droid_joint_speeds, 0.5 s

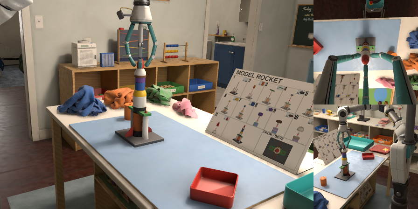R joints 132 33 -128 86 -57 79 162, 567 -139 295, 0 0 -100, 54 84 0, 37, tips 0 -25 199, 21 12 199, -22 13 199. Torso joints 318. Camera -2 -1073 456, 55 79 -27, 83 -56 4

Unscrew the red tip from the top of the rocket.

[0.00, 0.00, 0.00, 0.00, 0.00, 0.00, 0.00, 0.92, 0.000, 0.020, -0.003, -0.024, -0.013, -0.006, 0.024, -0.014, -0.005, 0.000]
